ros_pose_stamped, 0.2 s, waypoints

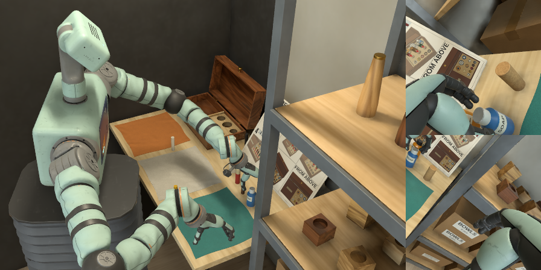R 400 -260 202, 0 0 -100, 99 17 0, 81, tips 13 -10 103, 18 89 104, 3 90 105. L 573 74 81, 0 0 -100, -100 9 0, 42, tips 13 -12 105, 18 -66 106, 4 -67 105. Base. Camera 313 -1149 1218, 5 81 -59, 100 -6 0
right_pose: {position: {x: 0.4000, y: -0.2596, z: 0.2019}, orientation: {x: -0.643, y: -0.765, z: -0.001, w: 0.001}}
right_gripper: {position: 0.0806}
right_thumb: {thumb_x: 0.0127, thumb_y: -0.0104, thumb_z: 0.1033}
right_index: {index_x: 0.0178, index_y: 0.0890, index_z: 0.1043}
right_middle: {middle_x: 0.0034, middle_y: 0.0897, middle_z: 0.1053}
left_pose: {position: {x: 0.5725, y: 0.0741, z: 0.0806}, orientation: {x: -0.674, y: 0.738, z: -0.001, w: 0.000}}
left_gripper: {position: 0.0421}
left_thumb: {thumb_x: 0.0129, thumb_y: -0.0118, thumb_z: 0.1046}
left_index: {index_x: 0.0177, index_y: -0.0664, index_z: 0.1056}
left_middle: {middle_x: 0.0035, middle_y: -0.0667, middle_z: 0.1053}
base: {forward: 0.0000, left: 0.0000, turn_left: 0.000}

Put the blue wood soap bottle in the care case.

right_pose: {position: {x: 0.4001, y: -0.2597, z: 0.2018}, orientation: {x: -0.643, y: -0.765, z: -0.001, w: 0.001}}
right_thumb: {thumb_x: 0.0126, thumb_y: -0.0103, thumb_z: 0.1033}
right_middle: {middle_x: 0.0034, middle_y: 0.0896, middle_z: 0.1053}
left_pose: {position: {x: 0.5733, y: 0.0743, z: 0.0781}, orientation: {x: -0.675, y: 0.738, z: -0.002, w: 0.000}}
left_gripper: {position: 0.0423}
left_thumb: {thumb_x: 0.0130, thumb_y: -0.0115, thumb_z: 0.1046}
left_index: {index_x: 0.0177, index_y: -0.0663, index_z: 0.1056}
base: {forward: 0.0000, left: -0.0002, turn_left: -0.001}
